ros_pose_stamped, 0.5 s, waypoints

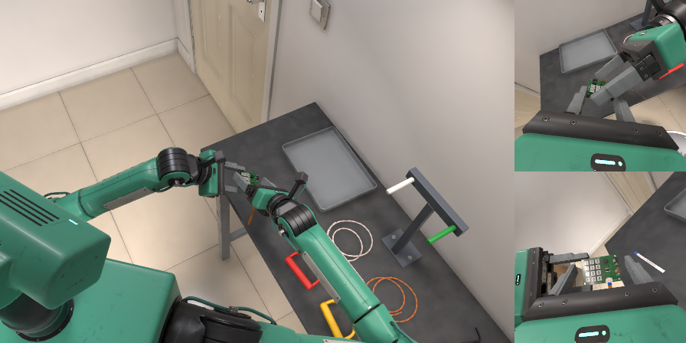R 562 -197 150, 65 66 -37, 39 -71 -59, 90. L 549 -167 161, 39 -68 -63, -92 -24 -31, 49. Camera -52 -297 1159, 54 8 -84, 21 -98 5
right_pose: {position: {x: 0.5625, y: -0.1973, z: 0.1500}, orientation: {x: -0.825, y: -0.043, z: -0.415, w: 0.381}}
right_gripper: {position: 0.0902}
left_pose: {position: {x: 0.5492, y: -0.1675, z: 0.1609}, orientation: {x: 0.672, y: -0.601, z: 0.410, w: 0.137}}
left_gripper: {position: 0.0490}

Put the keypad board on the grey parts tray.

right_pose: {position: {x: 0.5626, y: -0.1971, z: 0.1501}, orientation: {x: -0.825, y: -0.042, z: -0.414, w: 0.382}}
right_gripper: {position: 0.0421}
left_gripper: {position: 0.0390}
